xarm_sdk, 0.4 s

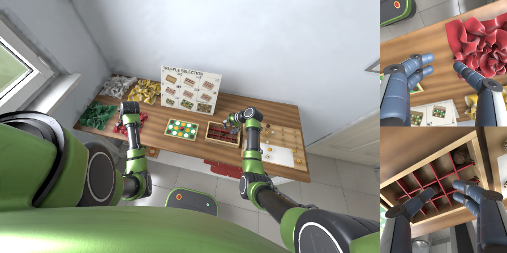R 591 -132 885, 0 1 -100, -36 -93 -1, 31, tips 0 -25 146, 12 23 147, -12 23 147. L 452 451 942, 0 0 -100, 39 92 0, 32, tips 0 25 145, 12 -24 146, -12 -24 147. Base. Camera 98 17 1709, 48 11 -87, 23 -97 0
right.set_servo_cartesian([590.8, -132.3, 885.2, -179.6, 0.1, -21.1])
right.set_gripper_position(206)
right.move_thumb(0.0, -24.6, 145.8)
right.move_index(11.5, 22.9, 146.6)
right.move_middle(-11.5, 23.1, 146.8)
left.set_servo_cartesian([451.9, 451.0, 942.3, -180.0, 0.1, 157.2])
left.set_gripper_position(212)
left.move_thumb(0.0, 25.0, 145.3)
left.move_index(11.5, -23.6, 146.2)
left.move_middle(-11.5, -23.7, 146.6)
base.move(0.0, 0.0, 0.0)

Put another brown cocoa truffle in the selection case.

right.set_servo_cartesian([626.2, -238.4, 888.4, -172.6, 0.2, -39.8])
right.set_gripper_position(210)
right.move_thumb(0.0, -24.9, 145.8)
right.move_index(11.5, 23.7, 147.3)
right.move_middle(-11.5, 23.0, 146.8)
left.set_servo_cartesian([452.1, 450.5, 942.5, -180.0, 0.1, 157.2])
left.set_gripper_position(215)
left.move_thumb(0.0, 25.2, 145.3)
left.move_index(11.5, -23.0, 146.2)
left.move_middle(-11.5, -24.1, 146.7)
base.move(-0.1, 0.1, 0.0)
